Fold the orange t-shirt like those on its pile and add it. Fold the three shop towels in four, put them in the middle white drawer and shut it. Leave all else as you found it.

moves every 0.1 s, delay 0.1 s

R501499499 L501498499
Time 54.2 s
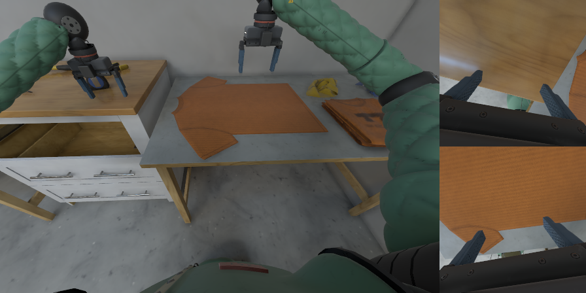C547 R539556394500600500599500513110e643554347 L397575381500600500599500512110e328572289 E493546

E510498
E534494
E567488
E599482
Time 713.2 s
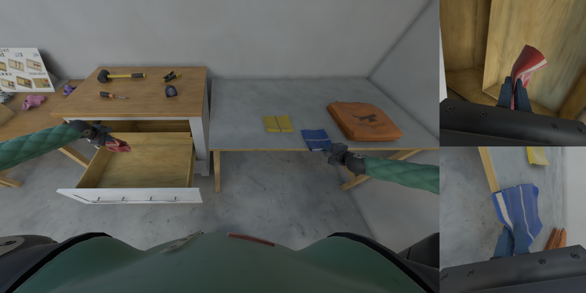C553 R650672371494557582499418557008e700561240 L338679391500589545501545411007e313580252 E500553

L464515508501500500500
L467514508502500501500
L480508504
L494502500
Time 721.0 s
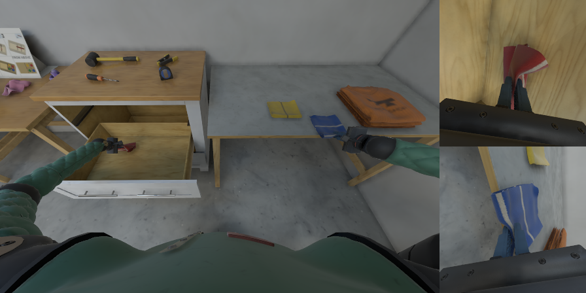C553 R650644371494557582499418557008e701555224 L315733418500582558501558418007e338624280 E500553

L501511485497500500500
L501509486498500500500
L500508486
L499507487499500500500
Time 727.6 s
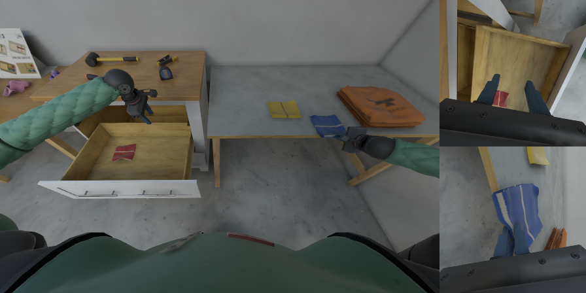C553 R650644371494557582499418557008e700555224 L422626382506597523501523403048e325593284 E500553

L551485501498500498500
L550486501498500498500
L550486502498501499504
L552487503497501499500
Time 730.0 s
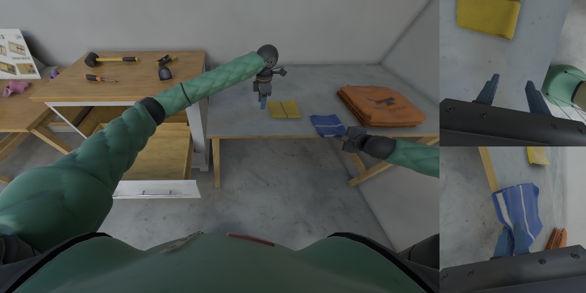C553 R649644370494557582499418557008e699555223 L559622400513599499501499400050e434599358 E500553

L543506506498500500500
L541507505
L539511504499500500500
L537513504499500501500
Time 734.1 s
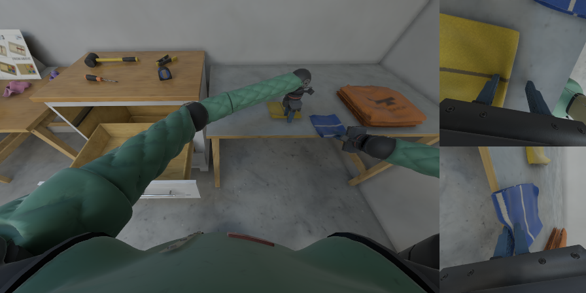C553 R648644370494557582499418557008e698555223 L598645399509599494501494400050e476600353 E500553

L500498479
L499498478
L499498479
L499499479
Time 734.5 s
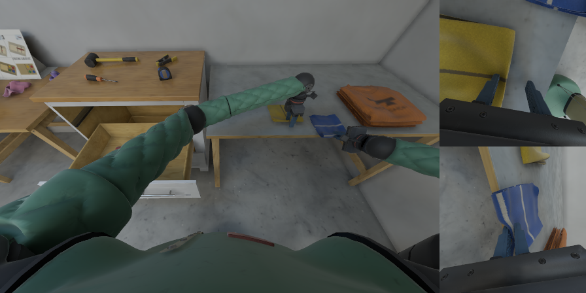C553 R648644371494557582499418557008e698555223 L598645391509599494501494400050e474603353 E500553

L499499478500500501500
L499499478
L500498479e503503498
L500498479e502503498
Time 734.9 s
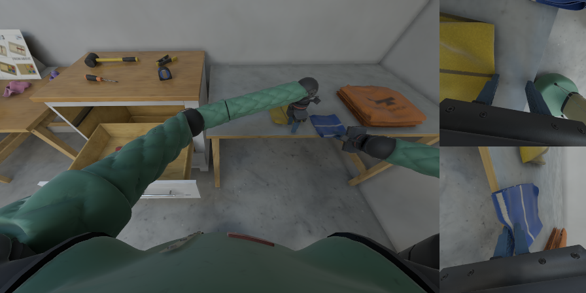C553 R648644371494557582499418557008e698555223 L598645382508599494501494400050e472606352 E500553

L499498478e503505497
L499498478e503506496
L499499478e503505497
L500499478
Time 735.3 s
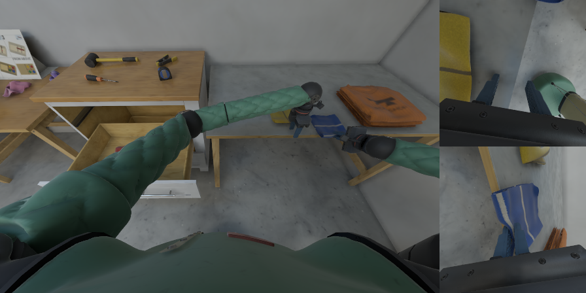C553 R648644371494557582499418557008e698555223 L598645373509599494501494400050e470608351 E500553

L499499481
L499498487
hold
hold
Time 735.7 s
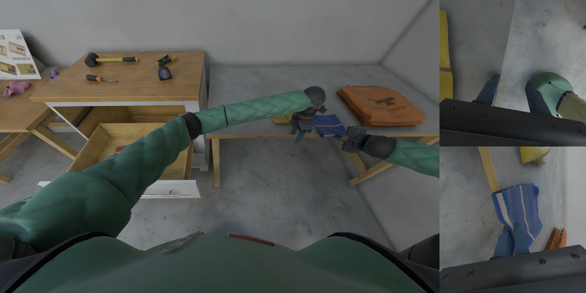C553 R648644371494557582499418557008e698555223 L598645366508599494501494400050e470610351 E500553

hold
hold
L499485505
L499472511
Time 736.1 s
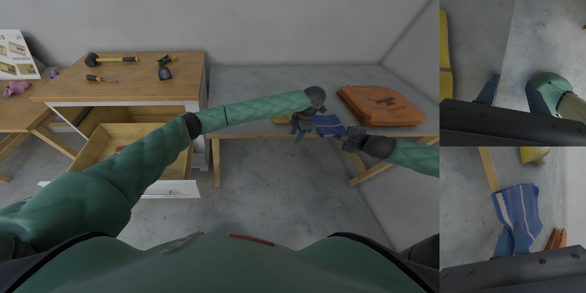C553 R648644371494557582499418557008e698555223 L598645366508599494501494400050e470610351 E500553

L499470516
L499476518
L499479524
L499480528
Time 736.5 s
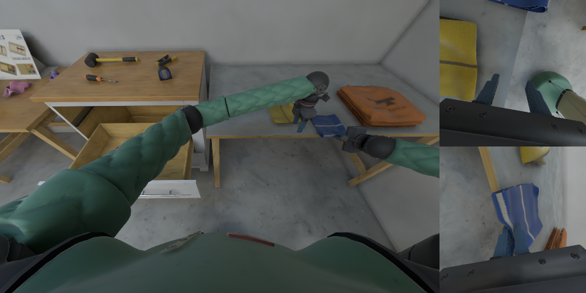C553 R648644371494557582499418557008e698555223 L598633374508599494501494400050e471604353 E500553

L499484530
L499487530
L499490531
L498492531
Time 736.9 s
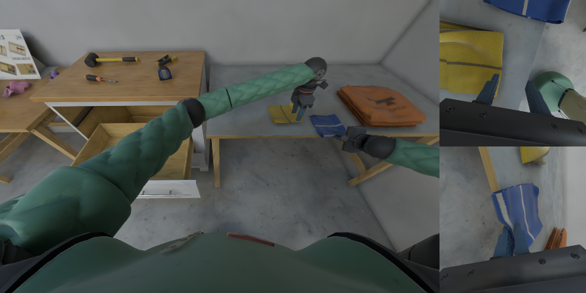C553 R648644371494557582499418557008e698555223 L598628388508599493501493400050e474597355 E500553

L498494530
L499494532
L499495532e519482500
L498497530
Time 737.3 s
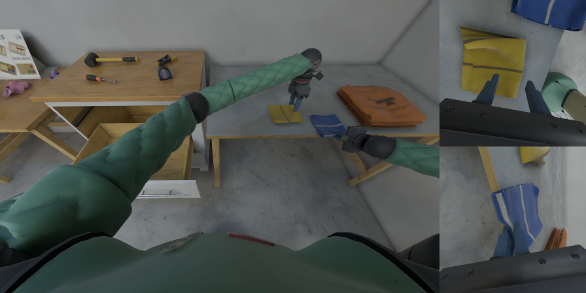C553 R648644370494557582499418557008e698555223 L598626402508599493501493400050e477592356 E500553

L498497519
hold
hold
hold
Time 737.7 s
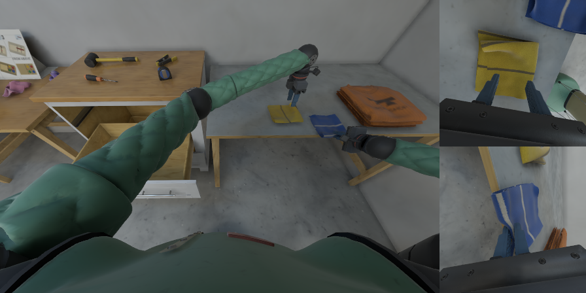C553 R648644370494557582499418557008e698555223 L598625409508599494501493400050e480587356 E500553

L497506487
L495513475
L493515471500500501500
L493515471
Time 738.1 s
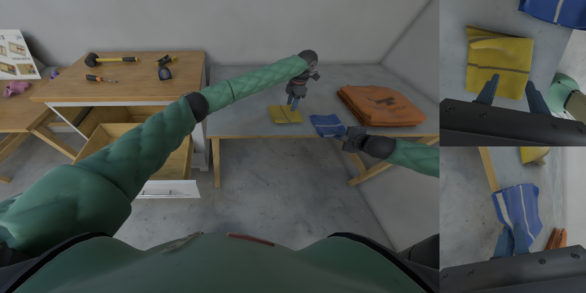C553 R648644370494557582499418557008e698555223 L597629402508599494501494400050e477591356 E500553

L494514474
L495515477499500501500
L496514484
L497514488500501501500
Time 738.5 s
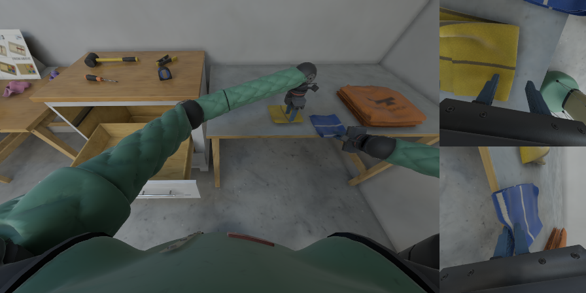C553 R648644370494557582499418557008e698555223 L595636392507600494501493400050e472599355 E500553

L497513492
L498511494500500501500
L499508496e507501498
L499506498
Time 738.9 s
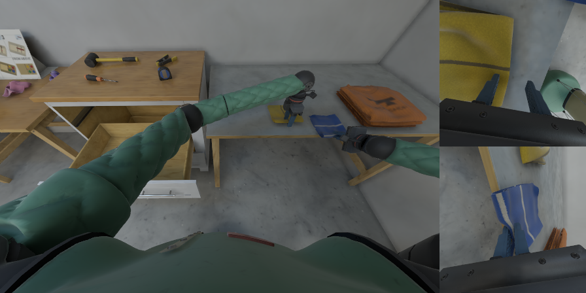C553 R648644371494557582499418557008e698555223 L594643389505600494501494400050e471603354 E500553

L499503499
L499501500
L499499502
L499498505
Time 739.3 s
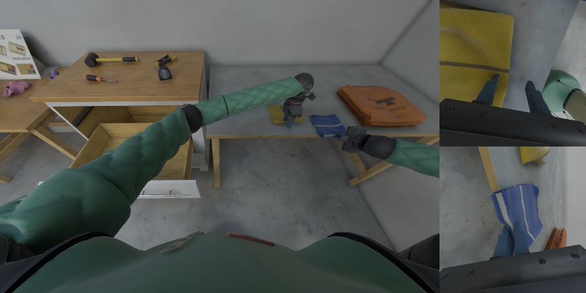C553 R648644371494557582499418557008e698555223 L594644390505600494501493400050e471603354 E500553

L499498507
L499498508
L499498508
L499497508
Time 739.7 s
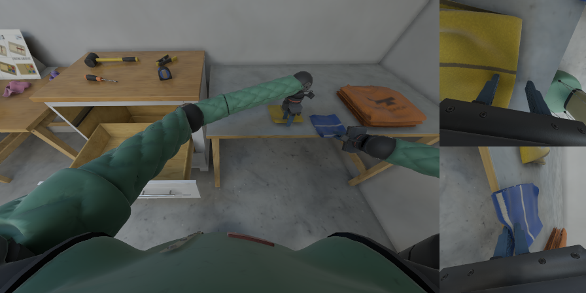C553 R648644371494557582499418557008e698555223 L594644393505600493501493400050e472602354 E500553

L499498508
L499498507
L499498504
hold
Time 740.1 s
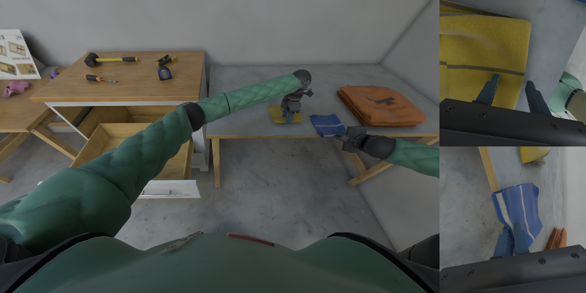C553 R648644370494557582499418557008e698555223 L594644396505600493501493400050e473601354 E500553

hold
hold
L499500499
L499501500
L499501502
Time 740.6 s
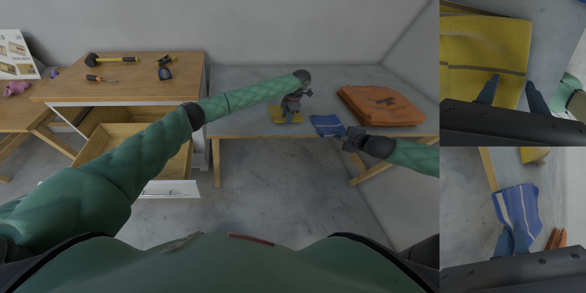C553 R648644370494557582499418557008e698555223 L594645397505600494501493400050e473601354 E500553

L499499505
L499498507
L499498506
L499498506
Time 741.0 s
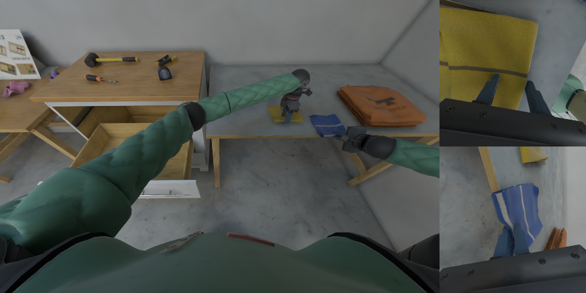C553 R648644370494557582499418557008e698555223 L594645399505600493501493400050e474600354 E500553

L499498506
L499498503
hold
hold
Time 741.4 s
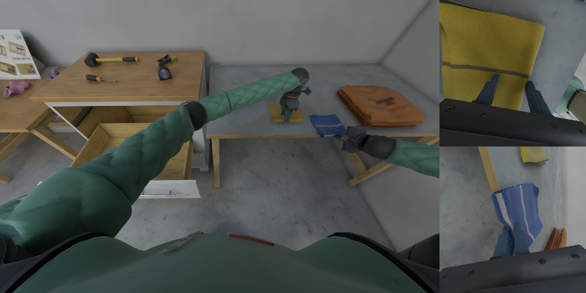C553 R648644370494557582499418557008e698555223 L594645402505600493501493400050e475600354 E500553

L499498502500500500506
L499498504501500500512
L499498505
L499498504
L499498502
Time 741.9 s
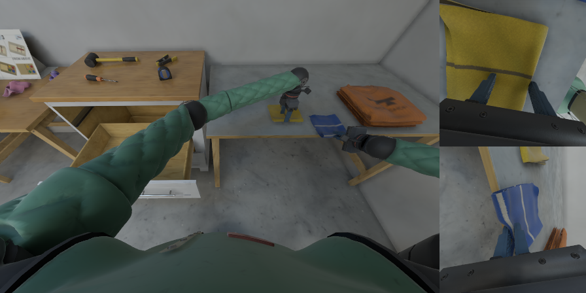C553 R648644370494557582499418557008e698555223 L594645403505600494501494400062e475599354 E500553

hold
hold
L499499499500500501500
L499500499
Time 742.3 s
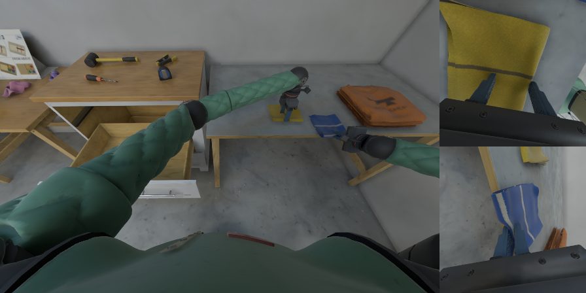C553 R648644370494557582499418557008e698555223 L594645404505600494501494400062e475599354 E500553

L499500499500500501500
L499500498
L499499495
L499499492
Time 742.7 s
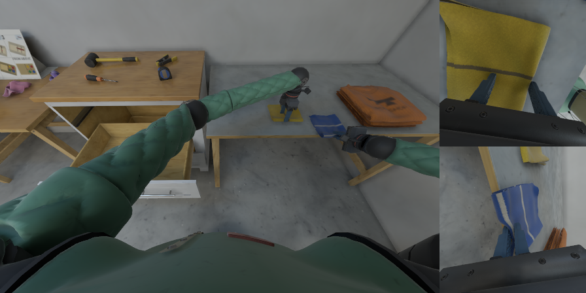C553 R648644371494557582499418557008e698555223 L594645404504600494501494400062e476598354 E500553

L499499489
L499499488
L499499486500500500500
L500499483
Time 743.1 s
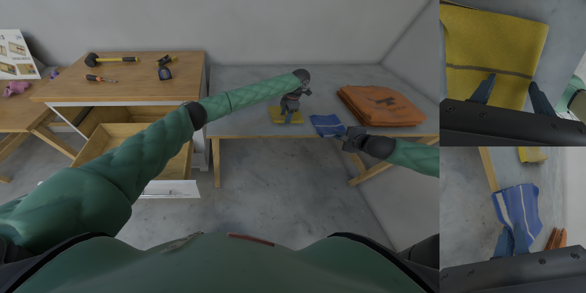C553 R648644370494557582499418557008e698555223 L594645400504600495501495400062e475600354 E500553

L500500481e502503498
L499499482
L498499489
hold
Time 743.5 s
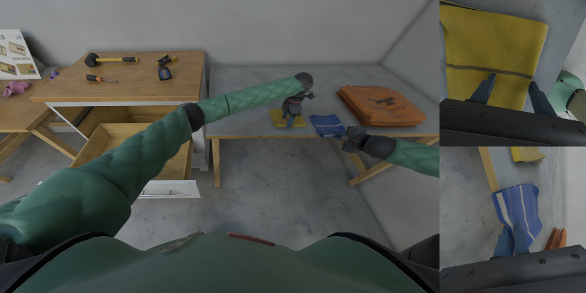C553 R648644371494557582499418557008e698555223 L594645393503600495501495400062e472601354 E500553

hold
hold
L499499491
L499499484
L500499481
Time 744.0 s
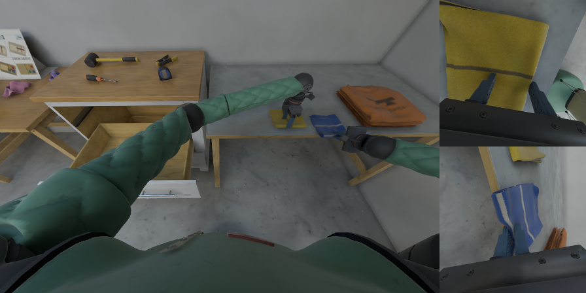C553 R648644371494557582499418557008e698555223 L594645391503600495501495400062e472602354 E500553

L500499481
L499499481
L499499481
L499499482
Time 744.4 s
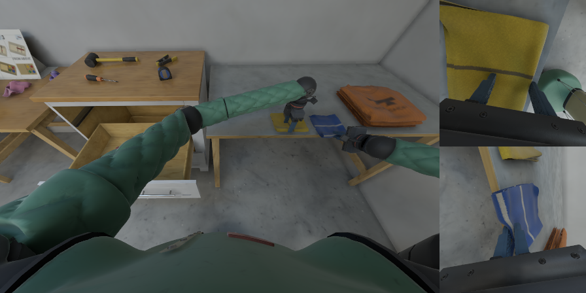C553 R648644371494557582499418557008e698555223 L594645384503600495501495400062e470605353 E500553

L500499483
L499499484
L499500483
L499500483
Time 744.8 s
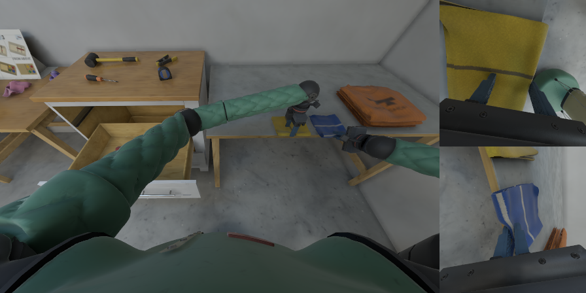C553 R648644371494557582499418557008e698555223 L594645377504600495501495400062e469607352 E500553

L499499485
L499499490
hold
hold
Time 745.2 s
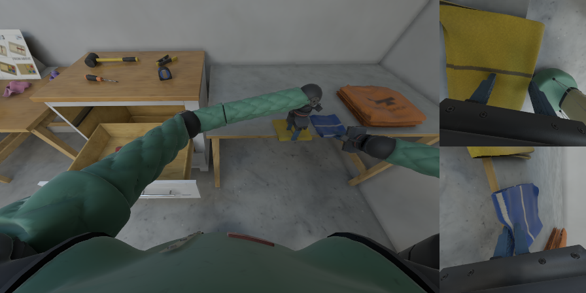C553 R648644371494557582499418557008e698555223 L594645371503600495501495400062e469609352 E500553

hold
hold
hold
hold
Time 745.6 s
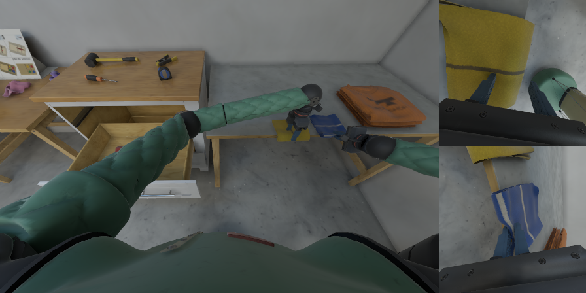C553 R648644371494557582499418557008e698555223 L594645371503600495501495400062e469609352 E500553

hold
hold
hold
hold
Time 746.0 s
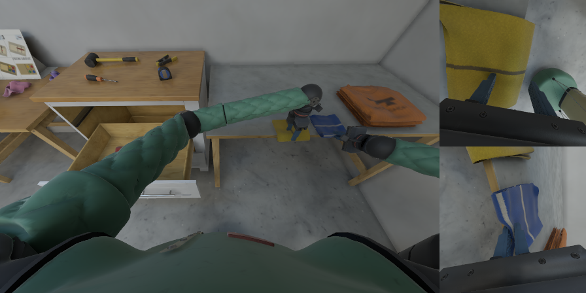C553 R648644371494557582499418557008e698555223 L594645371503600495501495400062e469609352 E500553

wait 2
L500497497503500499504
L501495494507500498505
L502496492511500497500e500494503
L504497491514500498500e501493503
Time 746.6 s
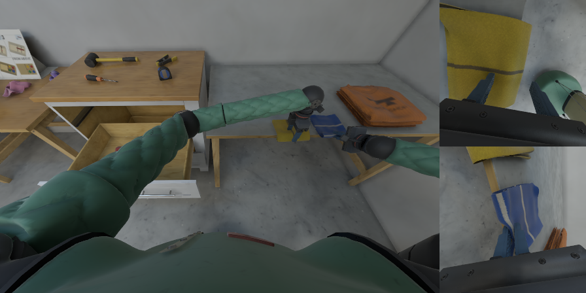C553 R648644371494557582499418557008e698555223 L594645369505600502501502400067e468609352 E500553

L504499492516500499500
L504500494517500500500
L503501497517500500500
L503502498516501500505
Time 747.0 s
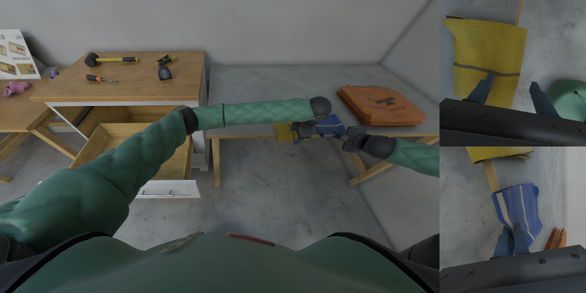C553 R648644371494557582499418557008e698555223 L596645367506596526501526403067e467605354 E500553

L503503499516501500500
L502502499517500500500
L501502500517500500500
L501502500517500500500
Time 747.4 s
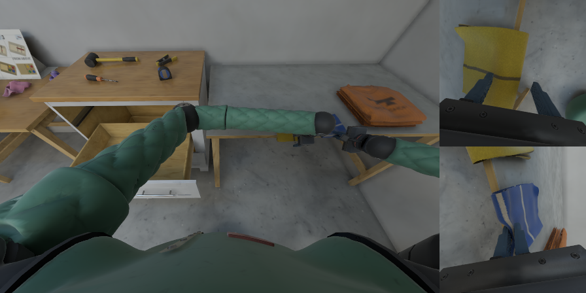C553 R648644371494557582499418557008e698555223 L598647367506587549500549413072e468602355 E500553

L500502502517500500500
L499502504516500500503
L499502504516500500500e510492500
L499502504517500500495
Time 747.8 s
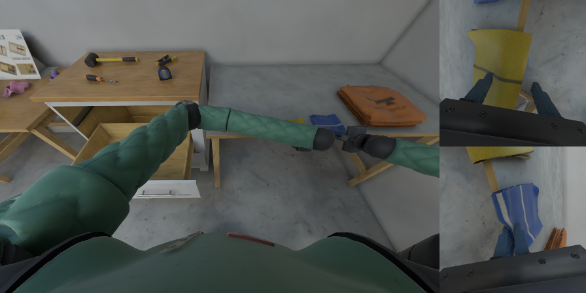C553 R648644371494557582499418557008e698555223 L598649369506572569500569428072e471600355 E500553

L500500507517500500500
L499499509516500500477
L499495508512500500500
L499493504507500500476
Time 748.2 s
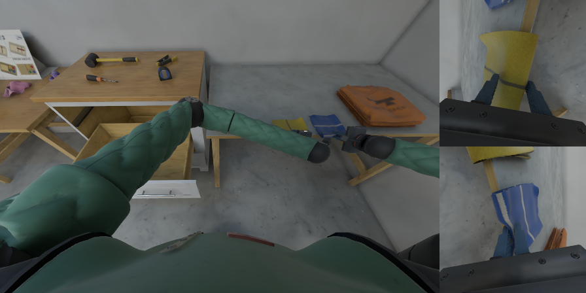C553 R648644371494557582499418557008e698555223 L598649372506554584500584446052e474596356 E500553

L499490500501500500500
L499488496496500500489
L499491496496500500500
L499495498497500500490
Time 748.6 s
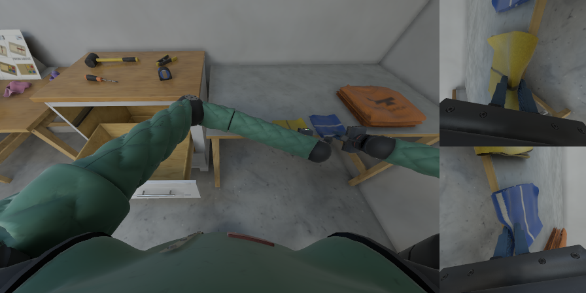C553 R648644371494557582499418557008e698555223 L598646372506554584500584446020e474595356 E500553

L499497498498500500490
L499497498498500500492
L499498498
L499500498499500499493
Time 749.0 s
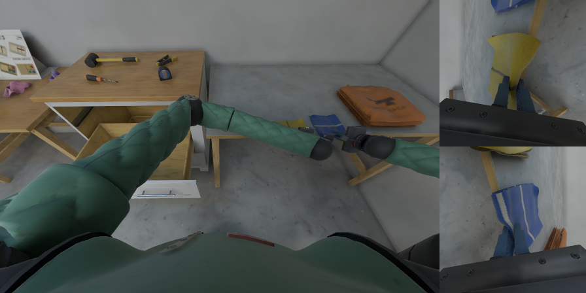C553 R648644371494557582499418557008e698555223 L598645371506557582500582443014e473595356 E500553

L499501497500500499493
L499500497500500500493e506499499
hold
L499499499
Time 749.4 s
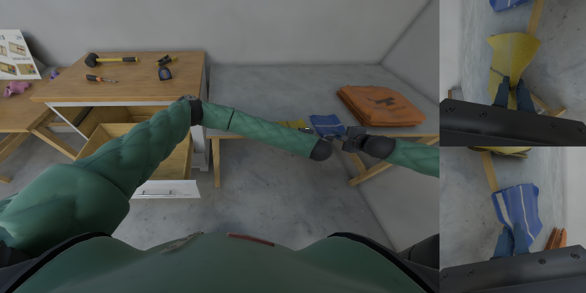C553 R648644371494557582499418557008e698555223 L598646371506557582500582443014e474595356 E500553

hold
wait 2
L499494499499500500500
L499488500497500500500
L499484501496500500500
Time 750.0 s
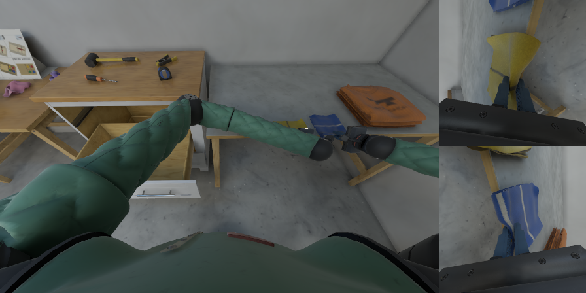C553 R648644371494557582499418557008e698555223 L598645371506558582500582442014e473594356 E500553

L499482502495500500500
L499480503495499500500
L500479503494499500500
L500477505492500500500
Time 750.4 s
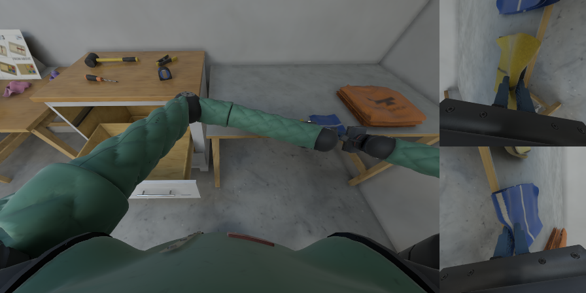C553 R648644371494557582499418557008e698555223 L598638372506564577501577436014e472592357 E500553

L499475507492500500500
L498474508492499501494e503490502
L499473509492499501494e504488502
L499470510492500500494e504489502
